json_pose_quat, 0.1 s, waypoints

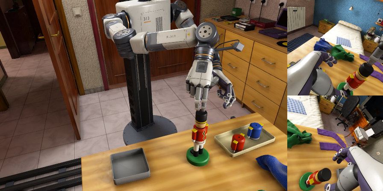R 742 -213 281, 1 1 -100, 59 -81 0, 64, tips 15 8 124, 24 86 126, 6 86 125, -10 40 66, -22 39 60. L 701 -103 217, 25 -75 -61, -95 -32 1, 76, tips 15 -1 125, 24 -92 126, 6 -92 125, -10 -40 66, -21 -39 59. Base. Camera 1171 -679 697, -74 41 -53, 52 85 -7
{"right": {"position": [0.742, -0.213, 0.281], "rotation": [0.002, -0.951, -0.310, -0.003], "gripper": 0.064, "thumb": [0.015, 0.008, 0.124], "index": [0.024, 0.086, 0.126], "middle": [0.006, 0.086, 0.125], "ring": [-0.010, 0.040, 0.066], "little": [-0.022, 0.039, 0.060]}, "left": {"position": [0.701, -0.103, 0.217], "rotation": [0.261, 0.729, -0.522, 0.358], "gripper": 0.076, "thumb": [0.015, -0.001, 0.125], "index": [0.024, -0.092, 0.126], "middle": [0.006, -0.092, 0.125], "ring": [-0.010, -0.040, 0.066], "little": [-0.021, -0.039, 0.059]}, "base": [0.000, 0.000, 0.000]}

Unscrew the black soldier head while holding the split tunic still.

{"right": {"position": [0.742, -0.213, 0.282], "thumb": [0.015, 0.007, 0.124], "index": [0.024, 0.087, 0.126], "middle": [0.006, 0.087, 0.125], "little": [-0.021, 0.038, 0.059]}, "left": {"position": [0.723, -0.144, 0.204], "rotation": [0.265, 0.717, -0.544, 0.348], "middle": [0.006, -0.091, 0.125], "ring": [-0.010, -0.040, 0.067], "little": [-0.021, -0.039, 0.060]}}
